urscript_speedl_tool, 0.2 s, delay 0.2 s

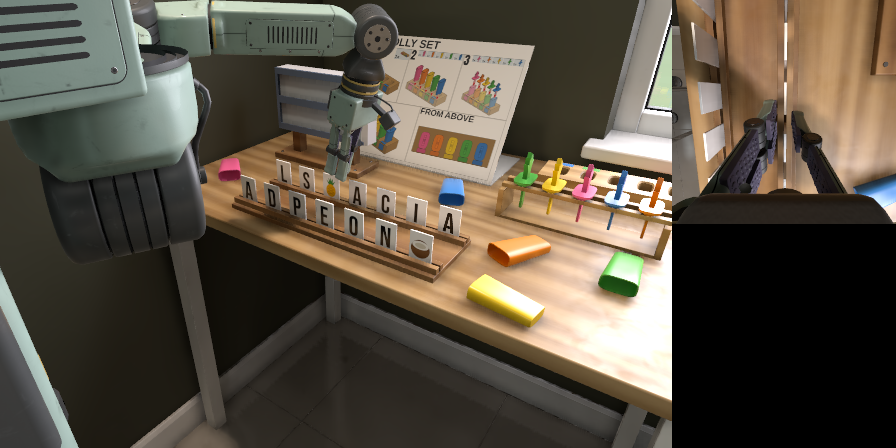R 4 335 837, -21 97 15, 60 1 80, 17. Camera 426, -1 48 88, 100 2 0

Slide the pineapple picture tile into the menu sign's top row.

speedl(in_tool([-0.005, 0.000, 0.025, 0.00, 0.00, 0.00]), a=5)
rq_move(220)
